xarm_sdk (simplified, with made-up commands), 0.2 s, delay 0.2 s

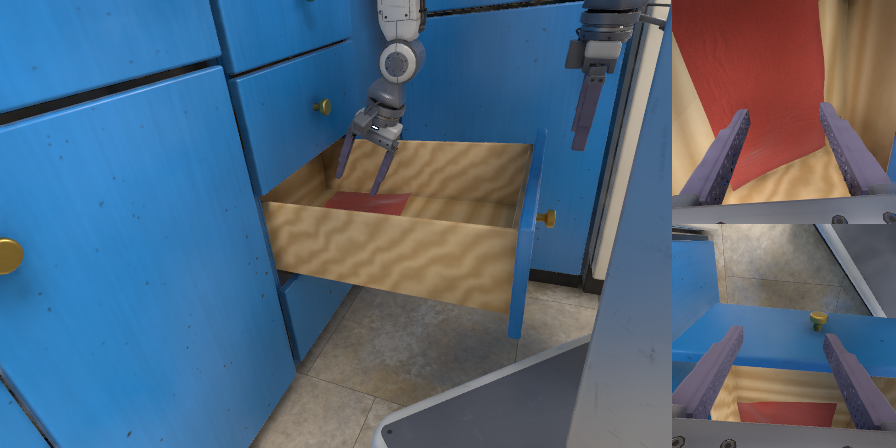R 472 -175 512, 6 5 -100, -70 71 -1, 78. L 700 122 423, 30 30 -91, 64 64 42, 67. Camera -11 373 742, 85 -23 -48, -33 -94 -12
right.set_servo_cartesian([471.9, -174.9, 511.9, -179.4, 4.3, -135.4])
right.set_gripper_position(825)
left.set_servo_cartesian([700.3, 122.0, 423.3, 155.0, 0.2, 135.1])
left.set_gripper_position(709)

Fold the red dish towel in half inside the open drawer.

right.set_servo_cartesian([471.8, -174.9, 512.0, -179.4, 4.3, -135.4])
left.set_servo_cartesian([625.3, 147.2, 486.9, 157.6, 0.1, 134.9])
left.set_gripper_position(826)
